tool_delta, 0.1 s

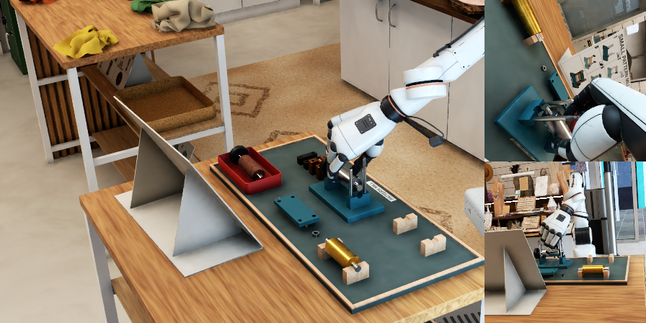R 166 907 1654, -23 85 47, -90 -1 -43, 16, tips 24 40 176, 24 90 178, 9 64 89, -15 61 79, -31 59 72. Camera 994, -4 46 89, 100 8 0

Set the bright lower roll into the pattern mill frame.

R505500508500500499485t502534488i503468487m500500500r500500500l501499501
